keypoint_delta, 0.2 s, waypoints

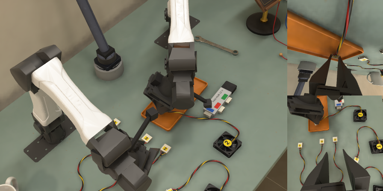R -58 860 531, 32 84 44, 84 -4 -54, 45. L -24 941 715, -56 82 14, -29 -4 -96, 22. Camera 968, -7 77 63, 100 9 0

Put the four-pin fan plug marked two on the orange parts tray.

R500500500 L500504500503501508497501489
